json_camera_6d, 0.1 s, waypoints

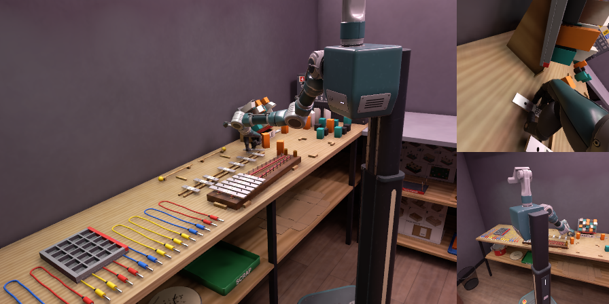R 128 -7 1971, 14 95 28, 57 -31 76, 9, tips 18 29 106, 18 62 108, 6 43 74, -10 41 66, -21 39 60. Base. Camera 670, -6 -94 -34
{"arm": {"position": [0.128, -0.007, 1.971], "rotation": [-0.811, -0.049, 0.582, 0.567, -0.308, 0.764], "gripper": 0.009, "thumb": [0.018, 0.029, 0.106], "index": [0.018, 0.062, 0.108], "middle": [0.006, 0.043, 0.074], "ring": [-0.010, 0.041, 0.066], "little": [-0.021, 0.039, 0.060]}, "base": [0.000, 0.000, 0.000]}

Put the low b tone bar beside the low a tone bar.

{"arm": {"position": [0.127, -0.014, 1.968], "rotation": [-0.818, -0.049, 0.573, 0.557, -0.309, 0.770], "gripper": 0.000, "thumb": [0.018, 0.032, 0.105], "index": [0.019, 0.058, 0.106], "middle": [0.006, 0.043, 0.072], "ring": [-0.010, 0.041, 0.064], "little": [-0.021, 0.039, 0.057]}, "base": [0.001, 0.000, 0.001]}
